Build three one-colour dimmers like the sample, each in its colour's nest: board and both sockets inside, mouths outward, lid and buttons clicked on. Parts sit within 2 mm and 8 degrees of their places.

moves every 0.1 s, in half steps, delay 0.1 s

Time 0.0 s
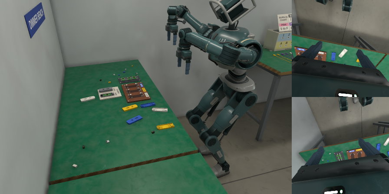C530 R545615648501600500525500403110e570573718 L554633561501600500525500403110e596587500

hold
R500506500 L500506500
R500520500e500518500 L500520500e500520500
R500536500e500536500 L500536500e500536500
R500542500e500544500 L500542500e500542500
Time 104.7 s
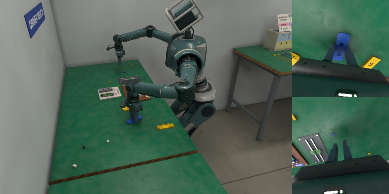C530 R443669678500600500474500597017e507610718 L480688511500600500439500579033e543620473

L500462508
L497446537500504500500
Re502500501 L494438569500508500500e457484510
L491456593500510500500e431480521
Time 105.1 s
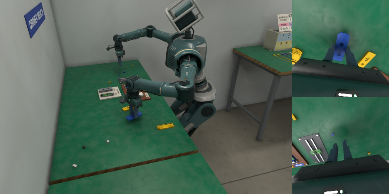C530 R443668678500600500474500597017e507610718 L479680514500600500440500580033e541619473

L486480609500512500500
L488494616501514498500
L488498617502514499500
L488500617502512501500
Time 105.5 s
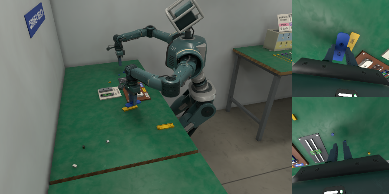C530 R443669678500600500474500597017e507610718 L477674537500600499447501585033e524616479

L488500617500512500500
L485500619500514500500e407490581
L485500619502514501500e418488584
L488500616502512501500
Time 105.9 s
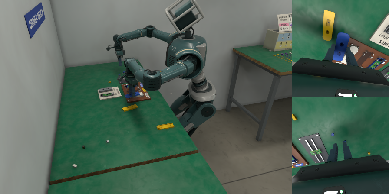C530 R443668678500600500474500597017e507609718 L474674564501600499456501590033e503615495

L488500616502512501500
L488498617502514501500
L488502616502514501500
L487510613502512501500
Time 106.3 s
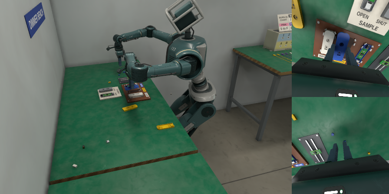C530 R443668678500600500474500597017e507610718 L472674589501600500465501594033e488614516

L488518603500512500500
L491524572499510502500
L494526540501506502500
L496518513
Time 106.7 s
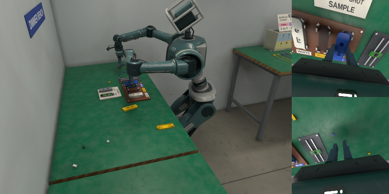C530 R443669678500600500474500597017e507610718 L470677611501600499474501596033e482616538

hold
hold
L500500500
hold
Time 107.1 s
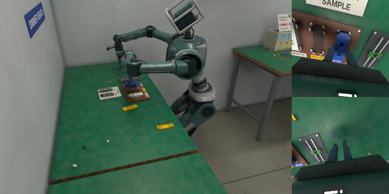C530 R443669678500600500474500597017e507610718 L469680613500600500474500597033e481618539

L500504500
L498510499
L498512499
L500510500
L501510498
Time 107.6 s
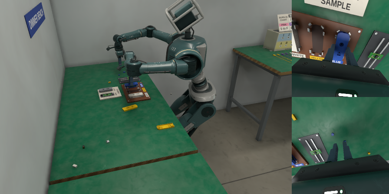C530 R443669678500600500474500597017e507610718 L469681613500600500474500597033e481618539

L501510498
L501510498
L500514500
L500514500
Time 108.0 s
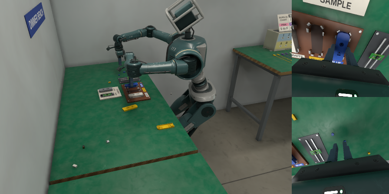C530 R443668678500600500474500597017e507610718 L469683613500600500474500597033e481619539

L500516500
L500518500
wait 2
L500508500
L500502500501500498510
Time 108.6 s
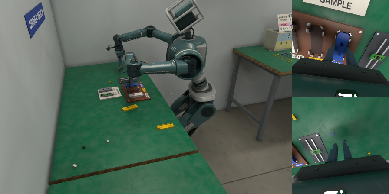C530 R443668678500600500474500597017e507610718 L469683613499600500474500597033e481619539

L500500500
hold
hold
hold
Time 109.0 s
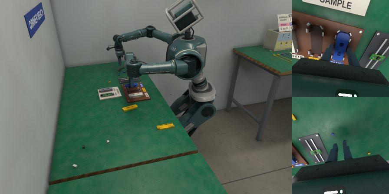C530 R443669678500600500474500597017e507610718 L469683613500600500474500597043e481619539

hold
R496506486500492500517 L501482498
R491514474500484500500 L500460492
R487536467500476500500e479508479 L502436467
R487558467500470500500e476516476 L504426439
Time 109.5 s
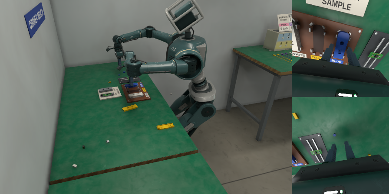C530 R442670675500600500469500595031e505611716 L469679612500600500474500597043e481617538

R492556477500472500500 L507452406
R498540487500480500500 L512484384
R499518496 L516500375
R499504498499498502500 L518502378
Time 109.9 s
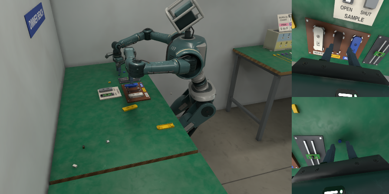C530 R441681670501600500451500587034e502614712 L471668593500600500474500597043e487612519

L521502375498502499500
R500500500 L525502376e583498397
L528502377
L532500380
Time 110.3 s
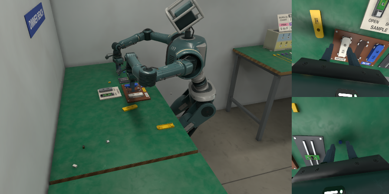C530 R440682670500600500450500587034e502615712 L475669566500600500475500597043e502613495

L534500381
L538502380
L540502380
L542500381
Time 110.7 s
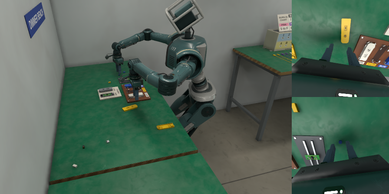C530 R440681670500600500450500587034e502615713 L483669539500600500475500597043e526615478

L546500382
L548500387
L549500392
L547502397
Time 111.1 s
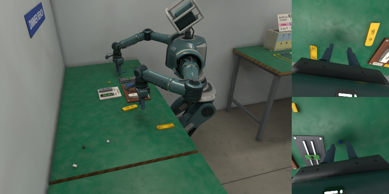C530 R440681670500600500450500587034e502615713 L492668513500600501475499597043e554619471

L538502422
L524500449e544512507
L511500476
hold
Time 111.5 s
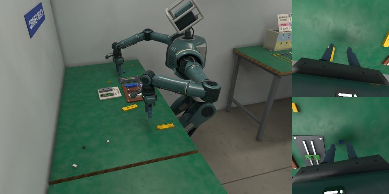C530 R440681670500600500450500587034e502615713 L501669496500600500475500597043e572621472

hold
hold
R500510500500500500488
R500520500
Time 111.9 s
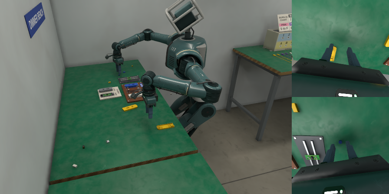C530 R440681670500600500450500587034e502615713 L501669495500600500475500597043e572621472

R500522500
R500518500
R500514500
R500510500
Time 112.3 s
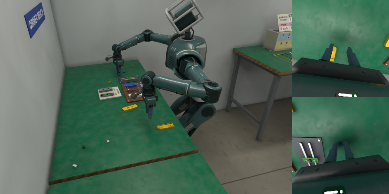C530 R440685670500600500450500587022e502617712 L501669495500600500475500597043e572621472

hold
hold
R500500500500500500486
hold
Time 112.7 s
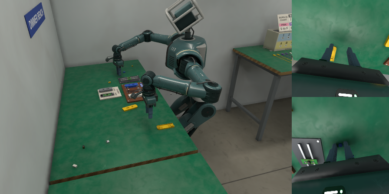C530 R440687670500600500450500587022e501618712 L501669495500600500475500597043e572621472

hold
hold
hold
hold
R501482498500500500497
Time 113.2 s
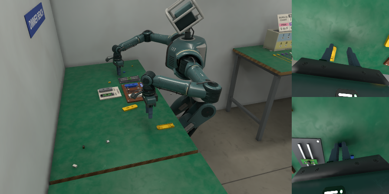C530 R440687670500600500450500587011e501618712 L501669495500600500475500597043e572621472

R505462491500496500500e502474501
R516444467500488500500e497468495
R527438437500478500500
R537454413500468500500 L501500498
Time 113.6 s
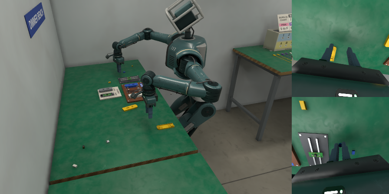C530 R443677665500600500445500583011e501613712 L501669495500600500475500597043e572621472

R544478401501462498500
R549494393501460498500
R547498391500460500500
R547500391500458500500
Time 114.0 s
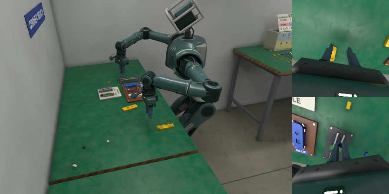C530 R453673642500600500423500564011e497610705 L501669495500600500475500597043e572621472

R546502395500460500500e469494436
R547508397499460498500e471494431
R543514404499462498500e474506434
R529522431500472500500e481512451 Le498506499
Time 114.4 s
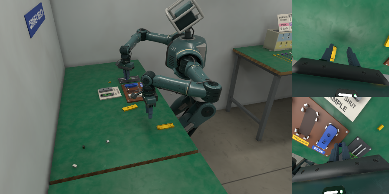C530 R463674619500600501407500537011e490609691 L501669495500600500475500597043e572621472

R516524461500482500500
R507516483
hold
R500500500498500501500
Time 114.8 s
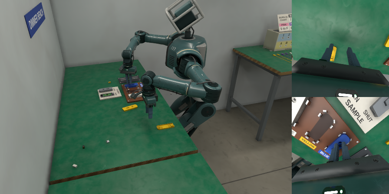C530 R466678611500600501403500526011e487612683 L501669495500600500475500597043e572621472

hold
hold
R500506500
R500510500
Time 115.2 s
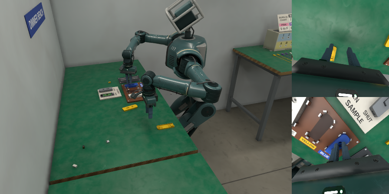C530 R466678611500600500403500526011e487612683 L501669495500600500475500597043e572621472

R499510502
R500508500
R500506500
R500504500
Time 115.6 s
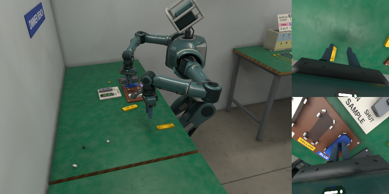C530 R466680611500600500403500526011e487613683 L501669495500600500475500597043e572621472

R500506500
R500506500
R498508499
R500510500
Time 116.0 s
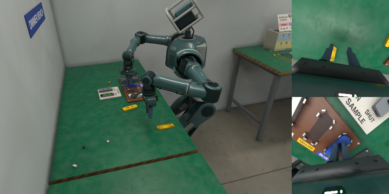C530 R466680611500600500403500526011e487613683 L501669495500600500475500597043e572621472

hold
R500508500
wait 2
R500504500
R500502500501498498507
R500500500
R500500500500500500500
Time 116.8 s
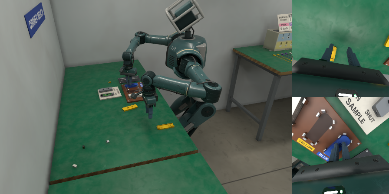C530 R466681611500600500403500525012e487614683 L501669495500600500475500597043e572621472

hold
hold
hold
R499482502
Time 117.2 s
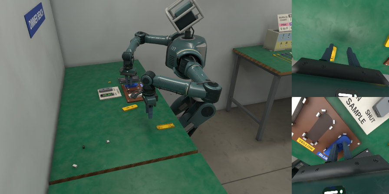C530 R466681611500600500403500525018e487614683 L501669495500600500475500597043e572621472

R497466510500502500515
R489464543500510500500
R482470580500518500500
R478482602500528500500 L499500502
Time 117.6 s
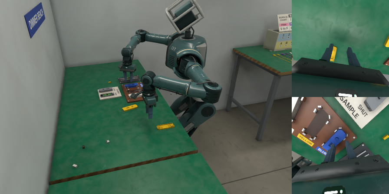C530 R465674618500600500405500530033e488611687 L501669495500600500475500597043e572621472

R476494608500538500500
R476500610501542498500
R476500610501544498500
R475500612500544500500e544498561
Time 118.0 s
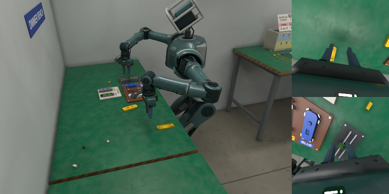C530 R459673642500600500417501556033e496610705 L501669495500600500475500597043e572621472

R476502610502542501500e547496558
R476500610502544501500
R476504610500544500500
R477518606500542500500
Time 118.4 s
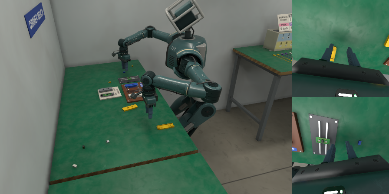C530 R454673666500600500441500581033e507610717 L501669495500600500475500597043e572621472

R479534592500538500500
R485538562502530501500
R493534531502518501500
R497520511500508500500
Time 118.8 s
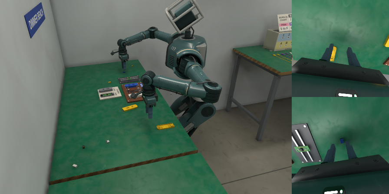C530 R450680683500600500463500593033e513614723 L501669495500600500475500597043e572621472

hold
hold
R501498498502500501500
hold
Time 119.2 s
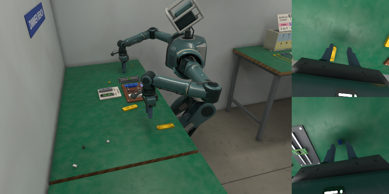C530 R450681684500600500465500594033e513615724 L501669495500600500475500597043e572621472

hold
R500512500500500500488
R501520498
R501520498
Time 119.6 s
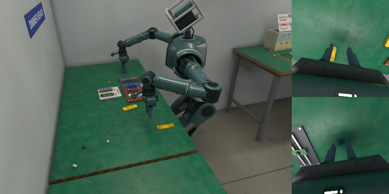C530 R450683684500600500466500594027e513615724 L501669495500600500475500597043e572621472

R500516500
R500514500
R500510500
hold
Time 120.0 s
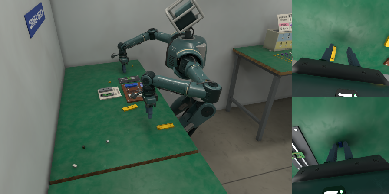C530 R450686684500600500466500594021e512617723 L501669495500600500475500597043e572621472

hold
R500500500500500500486
hold
hold
hold
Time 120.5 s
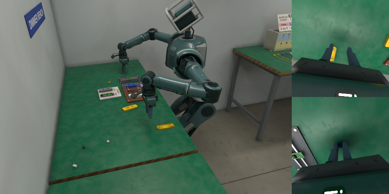C530 R450687684500600500466500594011e512617723 L501669495500600500475500597043e572621472

hold
R500500500500500500496
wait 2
R501482498
R503464490
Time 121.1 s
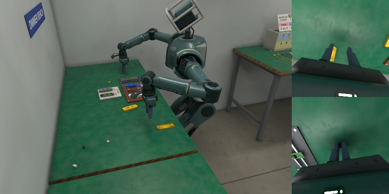C530 R450686684500600500466500594010e512617723 L501669495500600500475500597043e572621472

R512446466e495472494
R520438439500502500500
R528454414500504500500
R535478398
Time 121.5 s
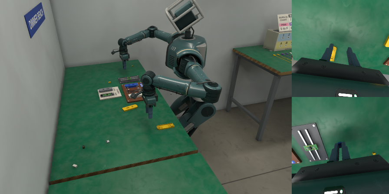C530 R453674674499600500467500594010e512612722 L501669495500600500475500597043e572621472

R537492392500504500500
R537498392498504499500
R536500394498504499500e459490450
R536500394498504499500e457486441
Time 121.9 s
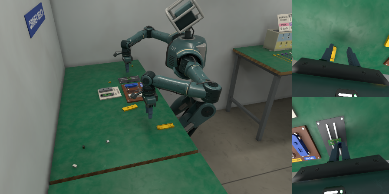C530 R461673650500600500469500595010e504610714 L501669495500600500475500597043e572621472

R538500393500504500500
R536502394500504500500
R535508396498504499500
R534514402498504499500
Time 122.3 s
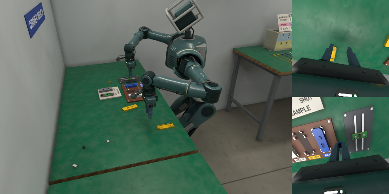C530 R469673627500600500472500596010e494608700 L501669495500600500475500597043e572622472

R523520430
R513524462
R505516485
hold
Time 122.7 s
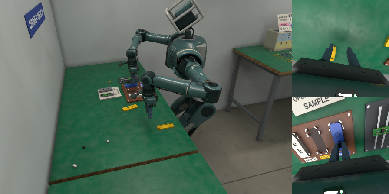C530 R474677614500600500474500597010e488610687 L501669495500600500475500597043e572622472

R500500500
hold
hold
R500504500
R500510500
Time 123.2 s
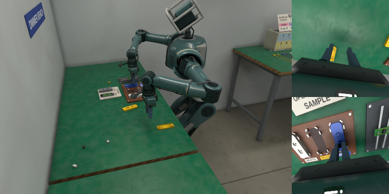C530 R474678613500600500474500596010e488610687 L501669495500600500475500597043e572622472

R500510500
R500508500
R500506500
R500506500
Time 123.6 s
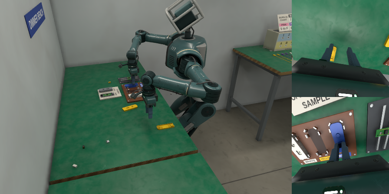C530 R474680613500600500474500596010e488611687 L501669495500600500475500597043e572622472

R500506500
R500506500
R500508500
R500510500
